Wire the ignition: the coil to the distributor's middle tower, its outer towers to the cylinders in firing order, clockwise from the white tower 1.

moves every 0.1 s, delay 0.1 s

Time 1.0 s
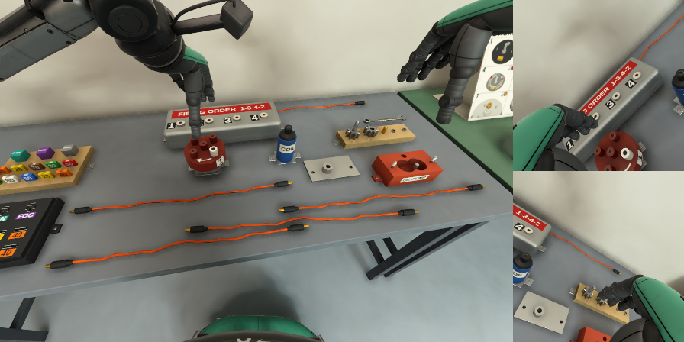C549 R563547327499600500503500600096t515488623i521606624m504606625r487607622l472604602e619503238 L474563337500600500498500400096t515512623i521394624m504394625r487393622l472396602e396542287

hold
R500496499e499495498 L500496499e503504501
R500489499e497484496 L500488499e507508502
R500480499e495473494 L500480499e511507502
R500475499e495469495 L500476499e513504501
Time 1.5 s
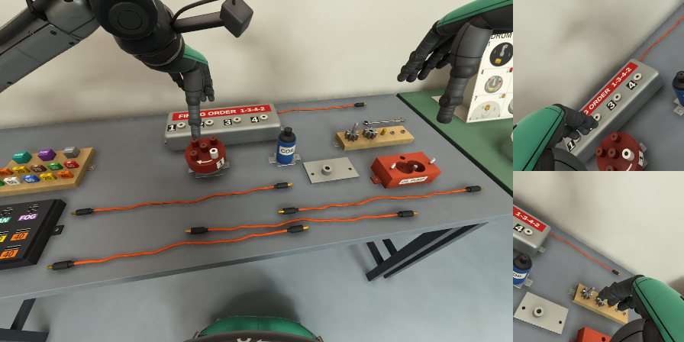C549 R563547328499600500503500600096t515488623i521606624m504606625r487607622l472604602e619503238 L474562337500600500498500400096t515512623i521394624m504394625r487393622l472396602e397546288

R500477500e496470496 L500478500e513503500
R499484500e497474498 L500484501e513505499
R500494501e498484500 L500494501e512511499
Le508511500
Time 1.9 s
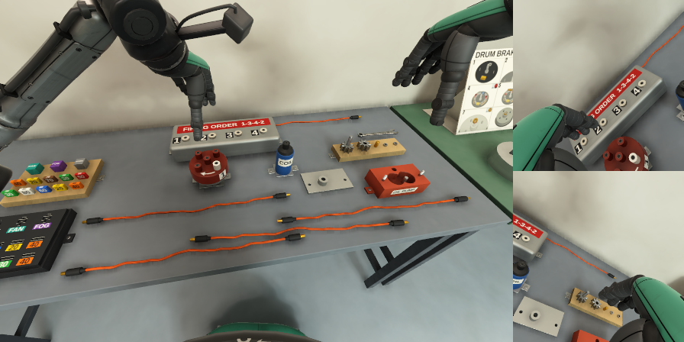C547 R563548331499600500503500600096t515488623i521606624m504606625r487607622l472604602e617500240 L474563340500600500498500400096t515512623i521394624m504394625r487393622l472396602e402556291

R500502501
hold
hold
hold
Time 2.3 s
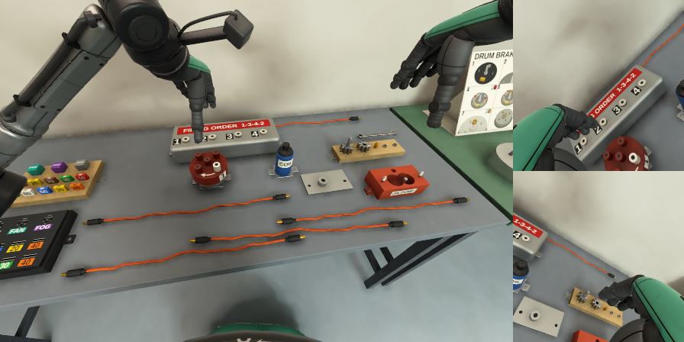C547 R563548331499600500503500600096t515488623i521606624m504606625r487607622l472604602e617499240 L474564340500600499498499400096t515512623i521394624m504394625r487393622l472396602e404559291

hold
Li501500500r500507501l500501501
Li502500500m501500500r500533498l502518507
Lm502500500r501561474l505549500
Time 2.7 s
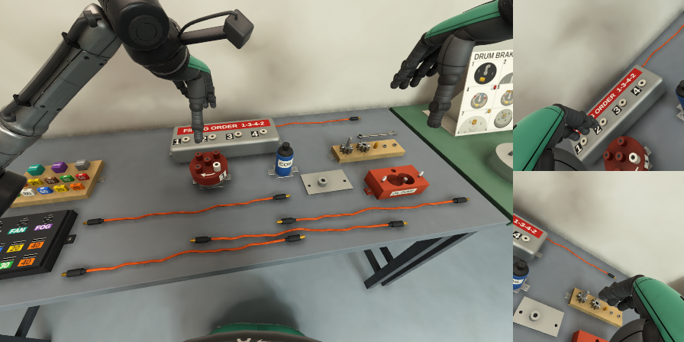C547 R563548331499600500503500600096t515488623i521606624m504606625r487607622l472604602e617499240 L474564340500600500498500400096t515512623i522395624m504394625r488399622l472397603e404559291

Li502500500r502553453l507561474
Lr499527452l504541454
Lr501506475l501514462
Lr501501494l500500481
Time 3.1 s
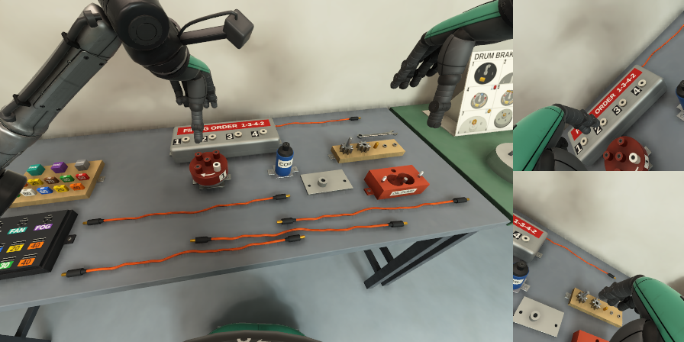C547 R563548331499600500503500600096t515488623i521606624m504606625r487607622l472604602e617499240 L474564340500600500498500400096t515512623i524395624m506394625r489460573l478462571e404559291

Lr501500498
L499500501r501500498
L497502502501499499500l501500499
L492506506502498498500r500500498
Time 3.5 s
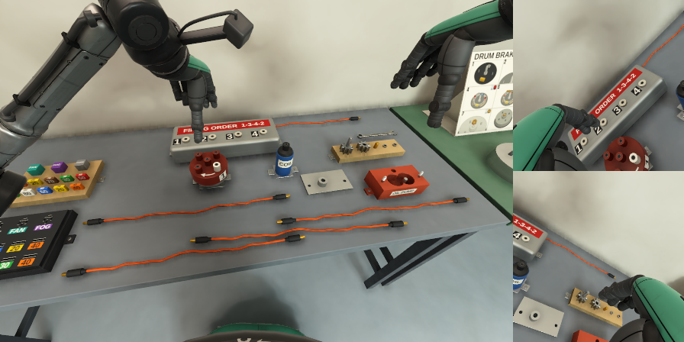C547 R563548331499600500503500600096t515488623i521606624m504606625r487607622l472604602e617499240 L474564341500600500498500400096t515512623i524395624m506394625r490460569l478461560e404559291

L485510510504497496500r500500498e488513485
L477514514507495495500e483518478
L469517516509494495500r500500499e478518471
L462519516511493497500e474517465
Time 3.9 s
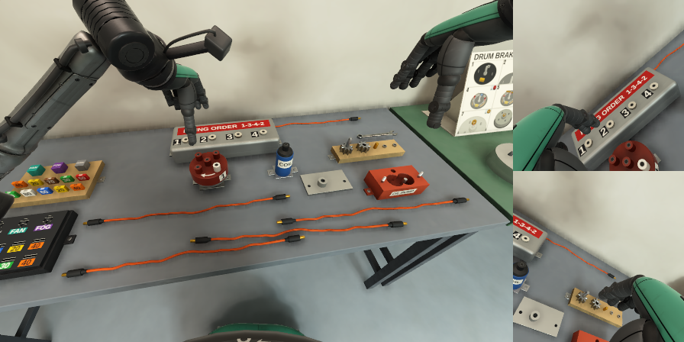C547 R563548331499600500503500600096t515488623i521606624m504606625r487607622l472604602e617499240 L467568345506600507503507400096t515512623i524395624m506394625r490460567l479461560e400564286

L457518514513494499500e473513460
L456516511514495502500e472508457
L457513507515497506500e474502457
L461509504515499508500e476497459
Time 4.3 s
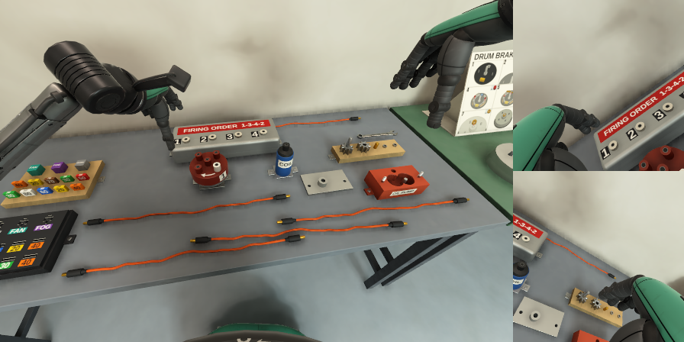C547 R563548331499600500503500600096t515488623i521606624m504606625r487607622l472604602e617499240 L450575351505597525511524404096t515512623i524395624m506394625r490460567l479461560e389569270

L467506501513501510500e479493464
L474503499511503510500e483490470
L482500498509504509500e487489476
L489500498507504508500
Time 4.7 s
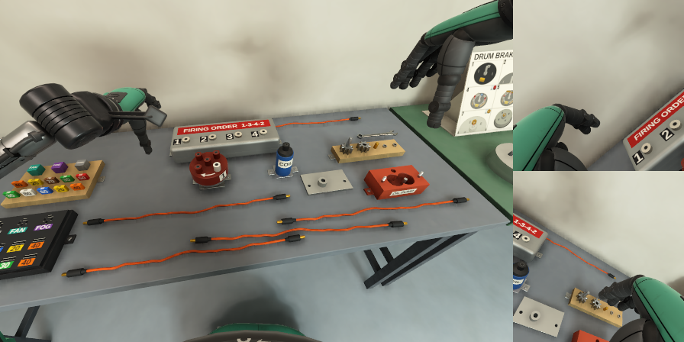C547 R563548331499600500503500600096t515488623i521606624m504606625r487607622l472604602e617499240 L437577352493591541504542409096t515512623i524395624m506394625r490460567l479461560e381566255

L494499498505503506500
hold
hold
hold
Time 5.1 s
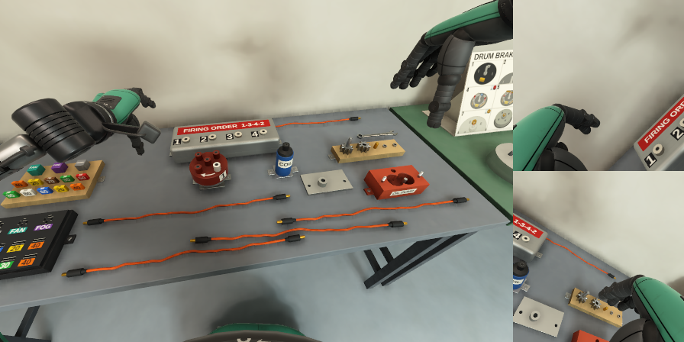C547 R563548331499600500503500600096t515488623i521606624m504606625r487607622l472604602e617499240 L435577352489588547498547412096t515512623i524395624m506394625r490460567l479461560e378563250

hold
Ri501500500r500492501l500499501
Ri502500500m501500500r500462496l502480507
Rm502500500r502438471l505448498
Rm502500500r503449450l507439471
Ri501500500r503477452l505462452
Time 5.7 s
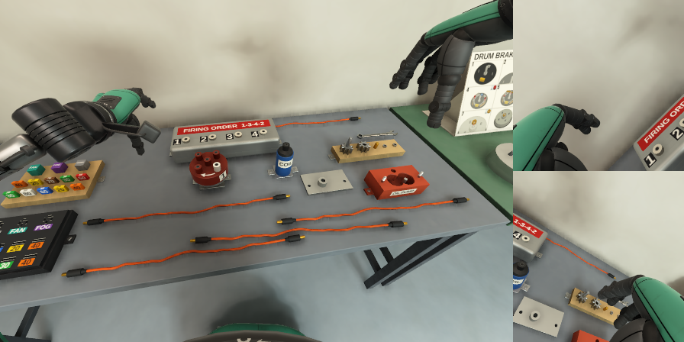C547 R563548331499600500503500600096t515488623i523605624m505606625r487563614l474577609e617499240 L435577352489588547498547412096t515512623i524395624m506394625r490460567l479461560e378563250

Rl502488465
Rr500500492l500500484
Rr500500498l500501496
R501500500l500501497
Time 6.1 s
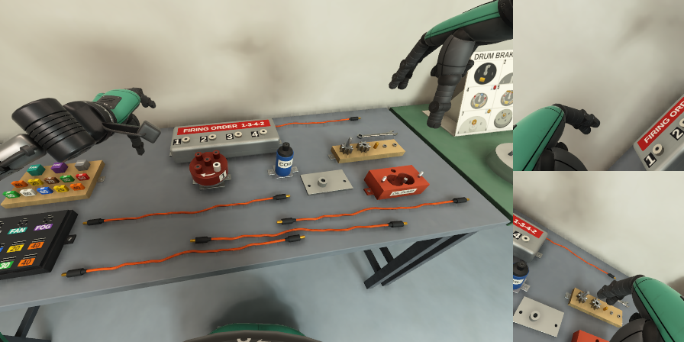C547 R563548331499600500503500600096t515488623i524605624m506606625r490540567l479538563e617499240 L435577352489588547498547412096t515512623i524395624m506394625r490460567l479461560e378563250

R506501501501501500500
R515504504503502499500
R524509507505503498500
R532514509506503497500e516529495
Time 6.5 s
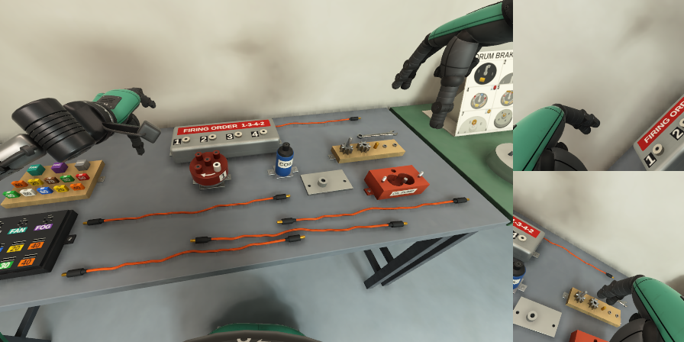C547 R566549332500600501504499600096t515488623i524605624m506606625r490540566l478539560e618501239 L435577352489588547498547412096t515512623i524395624m506394625r490460567l479461560e378563250

R536519510507504496500e519539495
R537524511508504496500e518545495
R532529511509504495500e516552497
R524532512510503495500e513556499
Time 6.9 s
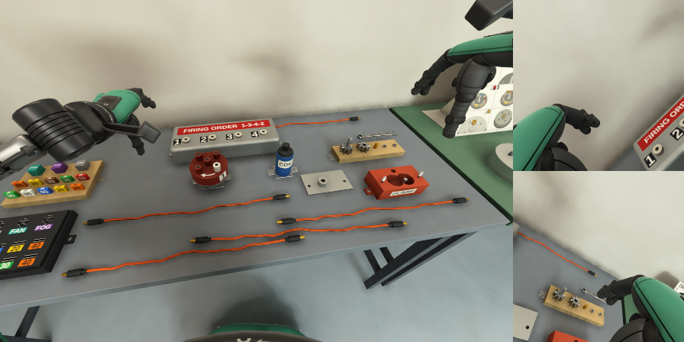C547 R579556336504599511508489599096t515488623i524605624m506606625r490540566l478539560e625515237 L435577352489588547498547412096t515512623i524395624m506394625r490460567l479461560e378563250

R514533513511502495500e509560502
R503532514511500495500e503561506 Le500500500
R492529514511499496500e497560511
R482523514511498496500e494555512
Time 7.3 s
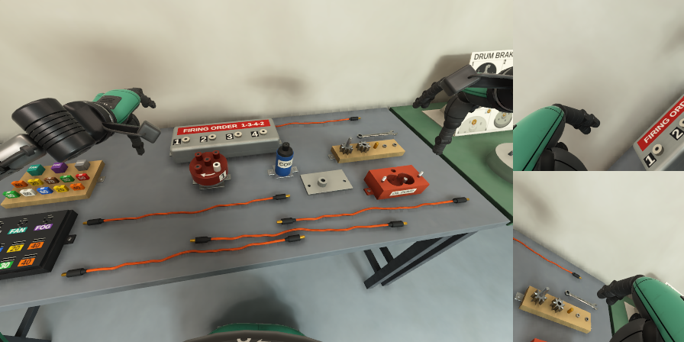C547 R585569342510596524509475596096t515488623i524605624m506606625r490540566l478539560e629539238 L435577352489588547498547412096t515512623i524395624m506394625r490460567l479461560e378563250

R476517513511497497500e490550513
R473510512511497497500
R474505509510497498500
R478502506508498499500
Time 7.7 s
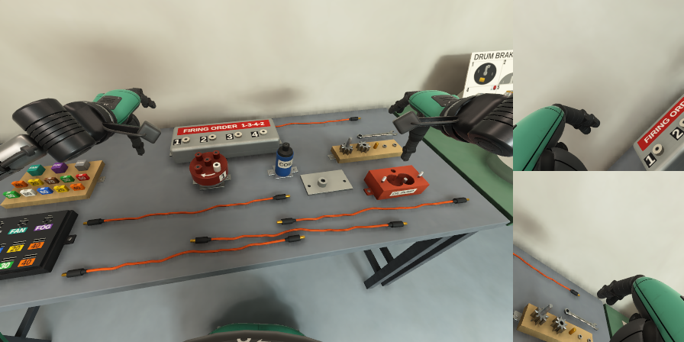C547 R576577348513591539504460592096t515488623i524605624m506606625r490540566l478539560e625560243 L435577352489588547498547412096t515512623i524395624m506394625r490460567l479461560e378563250

R486500504505499499500
R493500502
hold
hold
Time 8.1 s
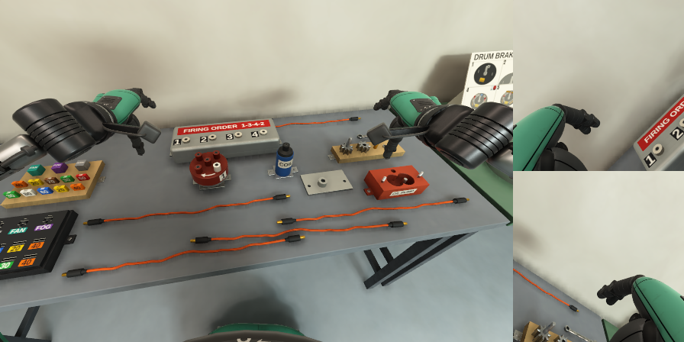C547 R570577350514588546502453588096t515488623i524605624m506606625r490540566l478539560e622567246 L435577352489588547498547412096t515512623i524395624m506394625r490460567l479461560e378563250

hold
B500500506
B499500521
B498500540
B497500553
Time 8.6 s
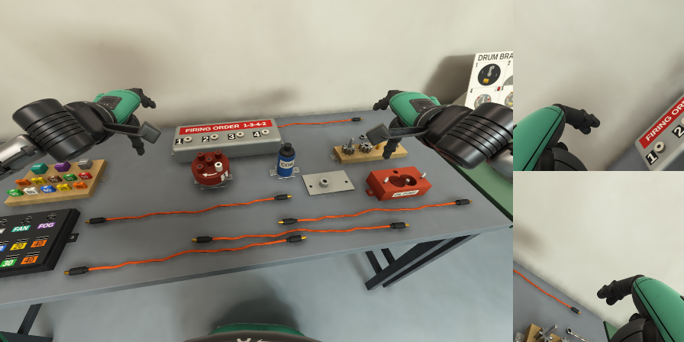C547 R570577350513588546502453588096t515488623i524605624m506606625r490540566l478539560e622567246 L435577352489588547498547412096t515512623i524395624m506394625r490460567l479461560e378563250

B497500556
B498500549
B499500533
hold
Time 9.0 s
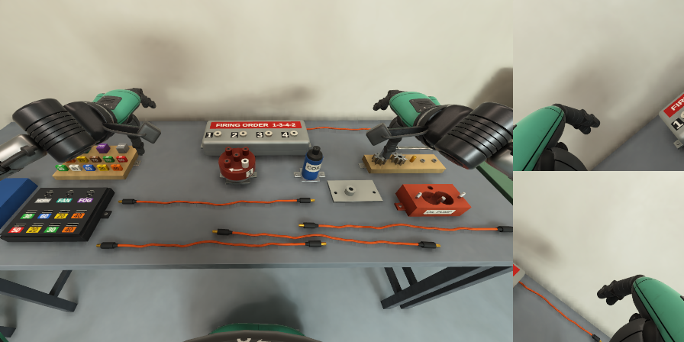C547 R570577350514588546502453588096t515488623i524605624m506606625r490540566l478539560e622567247 L435577352489588547499547412096t515512623i524395624m506394625r490460567l479461560e378563251

hold
hold
hold
hold
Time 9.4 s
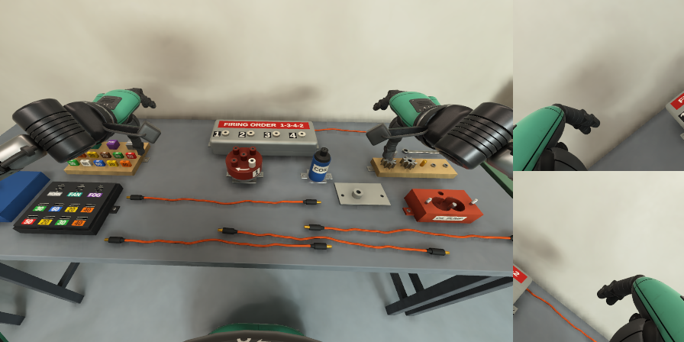C547 R570577350514588546502453588096t515488623i524605624m506606625r490540566l478539560e622567246 L435577352489588547498547412096t515512623i524395624m506394625r490460567l479461560e378563250

hold
Le504511500
Le510525499
Le516536498
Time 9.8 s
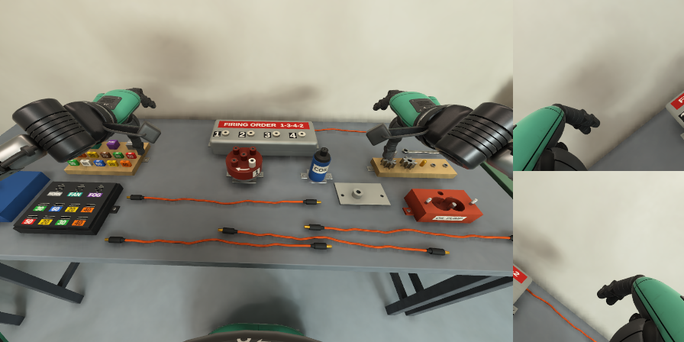C547 R570577350514588546502453588096t515488623i524605624m506606625r490540566l478539560e622567246 L435577352489588547498547412096t515512623i524395624m506394625r490460567l479461560e378564250

Le521539498
L500500500e525540499
Le528540500
Le531538500
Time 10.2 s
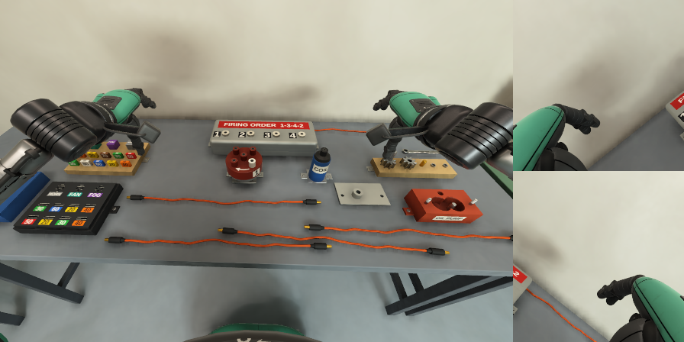C547 R570577350514588546502453588096t515488623i524605624m506606625r490540566l478539560e622567246 L435577352489588547498547412096t515512623i524395624m506394625r490460567l479461560e386579250

Le534536500
Le537534501
Le536529501
L500500499
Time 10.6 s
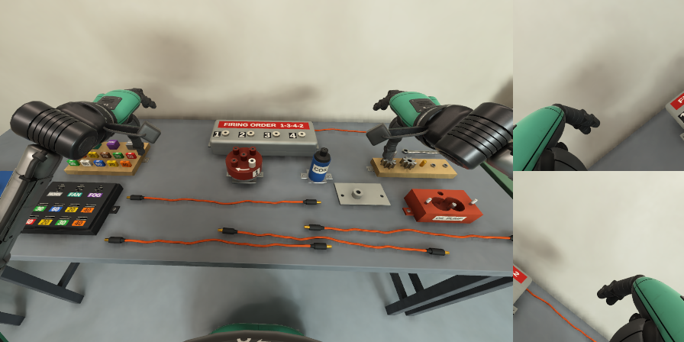C547 R570577350514588546502453588096t515488623i524605624m506606625r490540566l478539560e622567246 L435577352489588547498547412096t515512623i524395624m506394625r490460567l479461560e399594250

hold
Le502502501
hold
hold
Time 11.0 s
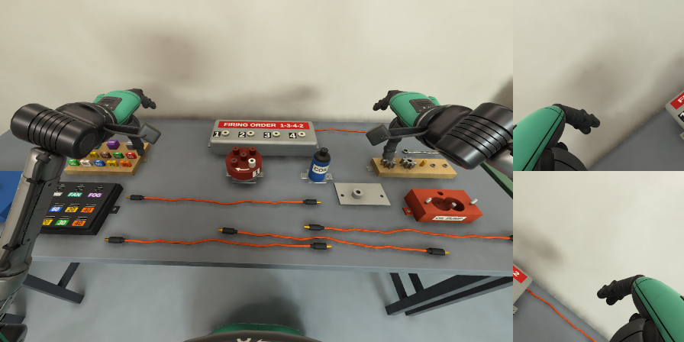C547 R570577350514588546502453588096t515488623i524605624m506606625r490540566l478539560e622567246 L435577352489588547498547412096t515512623i524395624m506394625r490460567l479461560e405598250

R493504498496500500500t500501500i500497501m500499500 L495504499496500500500t500499500i500503501m500501500
R484511495492500501500t500506501i500490501m500493500 L489510496492500500500t500494501i500510501m500507500
R468520492485500501500t500512501i500486501m500488500 L478520492484500500500t500489501i500514501m500512500
R456528490479500501500t500514501i500488500m500488500 L469528489478499501500t500485501i500512500m500512500
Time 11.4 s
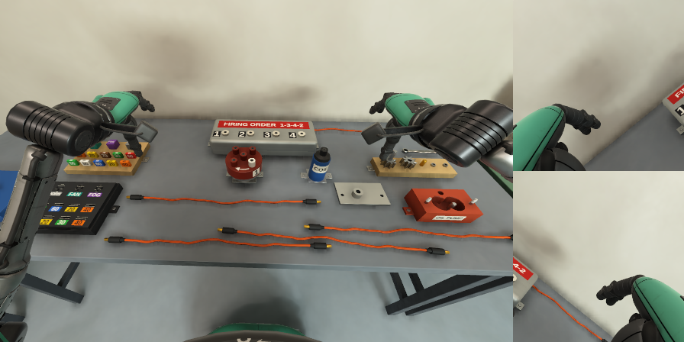C547 R567579349513590542502458591096t515490623i524601626m506604625r490540566l478539560e620569249 L433579351489590542498542409096t515510623i524399626m506396625r490460567l479461560e404597250

R448534488475499501500t500512500i500489500m500488500 L465535488476499501500t500488500i500511500m500512500
R450539488476499501500t500512500i500489500m500488500 L466540489477500501500t500488500i500511500m500512500
R460542490483500501500t500513500i500489500m500488500 L472544490483500500500t500487500i500511500m500512500
R472544492490500500500t500512500i500489500m500488500 L479545491489500500500t500487500i500511500m500512500
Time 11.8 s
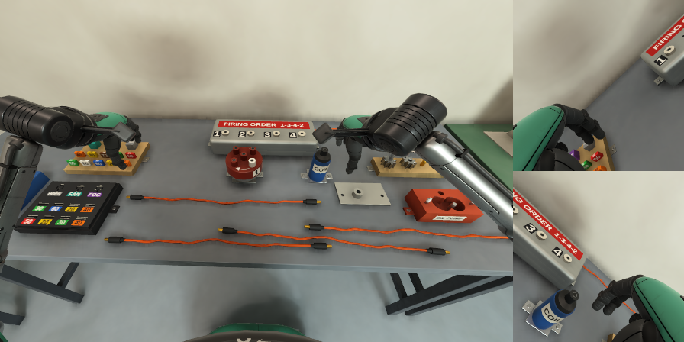C547 R548592343512598513501487599064t515507624i524584626m506587625r490540566l478539560e606580265 L420593345488598513498513401064t515493624i524416626m506413625r490460567l479461560e399594249

R483546494495500500500t500510500i500488500m500488500 L485546492t500490500i500512500m500512500
R488547495t500509500i500494500m500489500 L488546493t500491500i500506500m500511500
R490546497t500502500i500496500m500495500 L490544494t500498500i500504500m500505500
R491541497t500503500m500497500 L492540495t500497500m500503500
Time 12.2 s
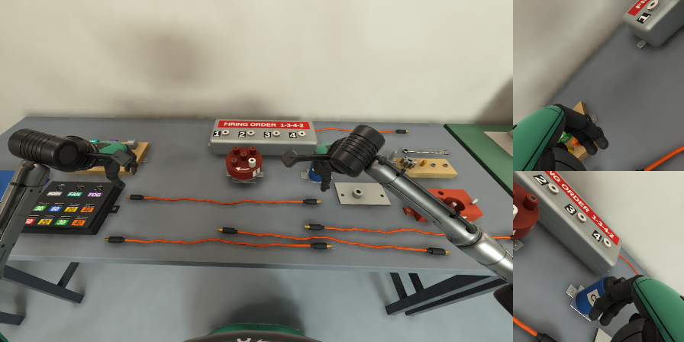C547 R539611340513599503501497600036t515521625i524570626m506572625r490540566l478539560e600587265 L413611342488599503498503400035t515479625i524430626m506428625r490460567l479461560e399596240

R493531498t500502499i500497499m500498499e498505493 L493530497t500498499i500503499m500502499r500500499
R495520499t501513497i499493498m500493498r500500498l501500498 L496519498t501488497i499507498m500506498r500500498l500499498
R498509500t500501500i500499500m500499500r499500500l501500500 L498509499t500498500i500501500m500501500r500500499l500499500
Rt500507499i500497500m500497500r500500499l500500499 Lt500493499i499503500m500503500r500499498l500500499
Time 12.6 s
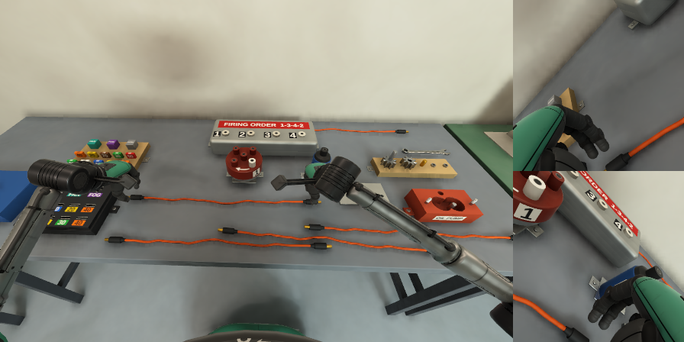C547 R536624339513599503501497600026t515526623i523566625m506567624r490540566l479539559e598590262 L410624340488599504499503400026t515474623i524434625m506433624r490460566l479461559e401598234

Rt499496501i501504501m500503501r500500501l500500501 Lt499504501i500496501m500497501r500500501l500500501
hold
Ll500500501
Ri500501500
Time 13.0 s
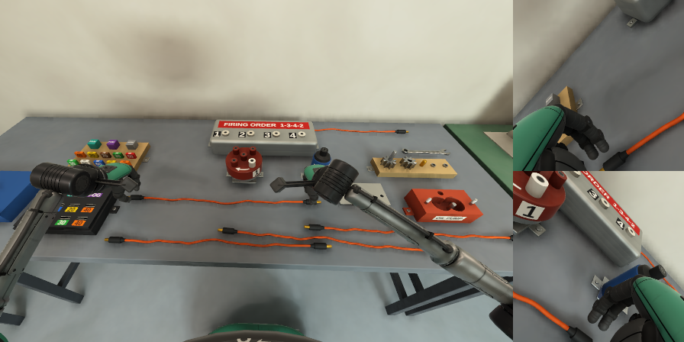C547 R536625339512599503501496600026t515527624i524568625m506568625r490540566l479539559e598590262 L410625340488599504499503400026t515473624i523432625m506432625r490460566l479461559e402598233

hold
L500498500
hold
hold
hold
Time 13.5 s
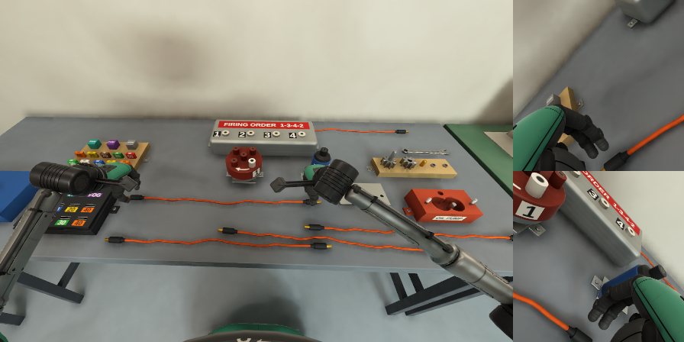C547 R536625339512599503501496600028t515525624i524569625m506568625r490540566l479539560e598590262 L410625340488599504499504400029t515475624i523431625m506431625r490460566l479461560e401598234

R500502501 L501502502
R499505502 L502505504
R497510504 L503509507
R497513505 L503512508
R497515504 L503514507
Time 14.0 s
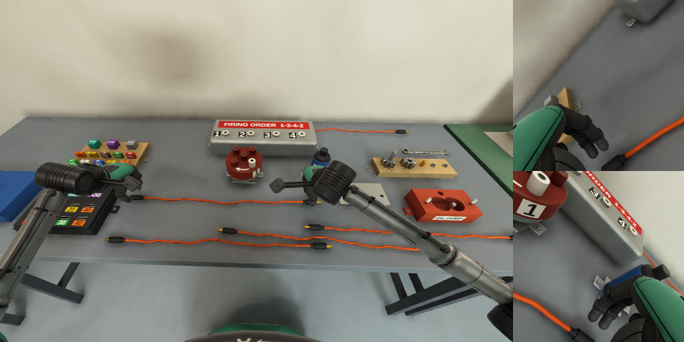C547 R535627340512599503501497600028t515525624i524569625m506568625r490540566l479539560e597591262 L411627342488599504499503400029t515475624i523431625m506431625r490460566l479461560e402598235

R498514503 L502514505500499501500
R499513501 L502513502
R500511500 L501512500500500500500
R500508500 L500509500
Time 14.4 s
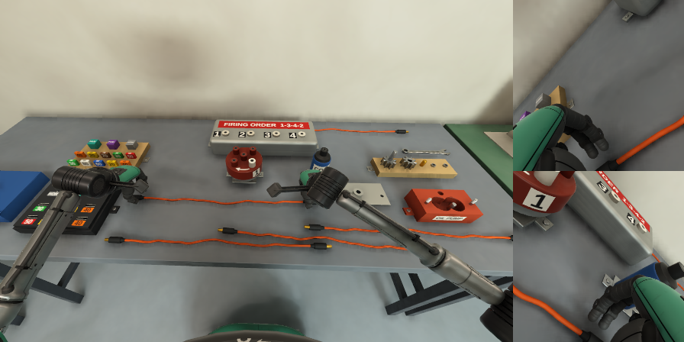C547 R534633341512599503501497600028t515525624i524569625m506568625r490540566l479539560e596592261 L412632344487599503499503400029t515475624i523431625m506431625r490460566l479461560e404599236

R500505500 L500505500
L500502500
hold
hold
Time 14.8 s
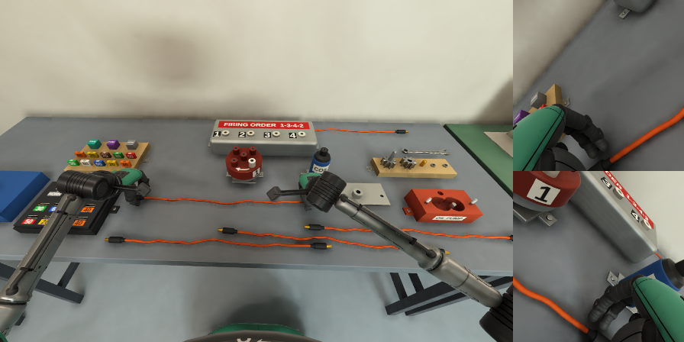C547 R534635341512599503501496600028t515525624i524569625m506568625r490540566l479539560e595593261 L412635344488599504499503400029t515475624i523431625m506431625r490460566l479461560e404600236

R500501500 Lt501501501
R500502500
R500503500t501499501
R500504500
hold
R501505500
hold
Lt501502500
Rt502498500
hold
Lt501503501
R501504500t501503500i500495500m500495500 L499502500t500496500i500505500m500505500
R502502501 L498502501
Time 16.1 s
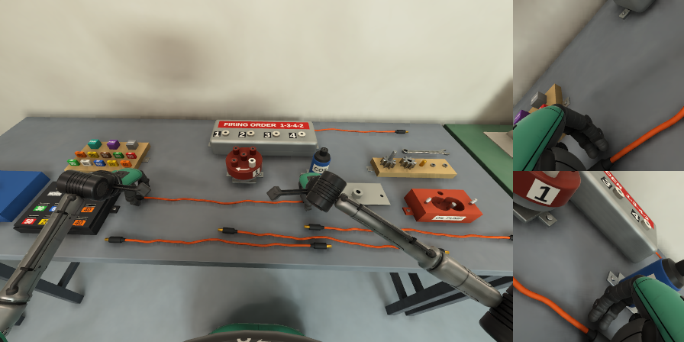C547 R534635341512599503501497600029t515525624i524569625m506568625r490540566l479539560e595593261 L412634344488599504499503400029t515475624i523431625m506431625r490460566l479461560e404600236

R503501502i500495500m500495500 L498502502t500495500i500506500m500505500
Rt500504500i500494500m500495500 L498502502t500495500i500506500m500505500
Rt500504500i500495500m500495500 Lt500495500i500506500m500505500
Rt500504500i500494500m500495500 Lt500494500i500506500m500505500
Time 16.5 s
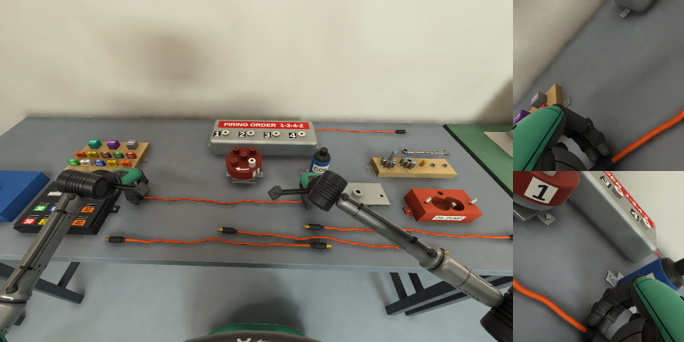C547 R535635341512599503501497600020t515527624i524563626m506562625r490540566l479539560e596593261 L411634345488599503499503400019t515472625i524438626m506438625r490460566l479461560e404600237

Rt500504500i500494500m500495500 Lt500494500i500506500m501505500
R500502500t500504500i499494500m501500500 Lt500493500i500506500m501502500
Rt500499500i499493499m500501499 L499503500t500496499
Rt500505499i499497499m500496499 Lt501487496i499505498m499505498r500499499l500500499
